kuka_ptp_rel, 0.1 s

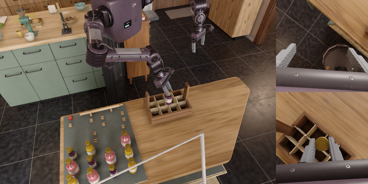R joints 88 44 -107 110 -54 -31 -42, 528 -129 223, 49 9 -87, 19 -98 0, 27. L joints 115 65 -123 112 -70 -1 -47, 474 313 282, 17 0 -99, -3 -100 0, 110. Torso joints 894. Base. Camera 947 -859 1070, -48 52 -71, 77 64 -5

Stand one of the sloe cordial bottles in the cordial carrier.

R: PTP_REL {A1 -0.82, A2 -3.47, A3 0.37, A4 -1.20, A5 0.00, A6 -0.21, A7 -0.48}
R: GRIP(0.0)
